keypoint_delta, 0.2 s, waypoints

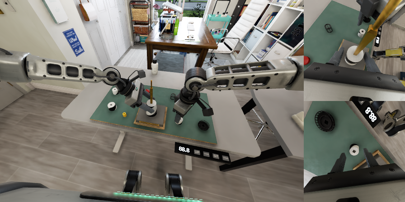R 137 404 258, 0 100 0, -69 0 -72, 55. L -2 365 297, 71 70 -4, -6 0 -100, 62. Base. Head 4 49. Camera 470, 0 75 66, 100 0 0

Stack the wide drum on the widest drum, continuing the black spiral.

R500500500 L500499499500500501500500501 B500500500 E500500
